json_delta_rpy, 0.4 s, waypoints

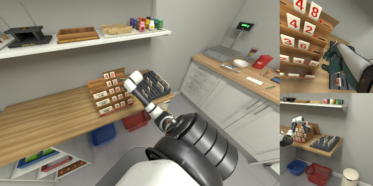R 514 -405 147, 10 9 -99, 83 -56 4, 18, tips 15 30 125, 24 63 126, 6 63 125, -10 40 64, -22 41 57. Base. Head -45 46. Camera 49 -61 686, 49 -49 -72, -70 -71 0

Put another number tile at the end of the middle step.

{"arm": {"position": {"x": -22.0, "y": -68.0, "z": -6.2}, "rotation": {"roll": -2.2, "pitch": 2.0, "yaw": -28.2}, "thumb": {"thumb_x": 0.1, "thumb_y": -0.2, "thumb_z": 0.0}, "index": {"index_x": 0.0, "index_y": 0.1, "index_z": 0.0}, "middle": {"middle_x": 0.0, "middle_y": -0.7, "middle_z": 0.0}, "ring": {"ring_x": 0.0, "ring_y": -0.2, "ring_z": 1.4}, "little": {"little_x": 1.0, "little_y": -2.0, "little_z": 2.4}}, "head": {"pan": 0.1, "tilt": 0.0}}
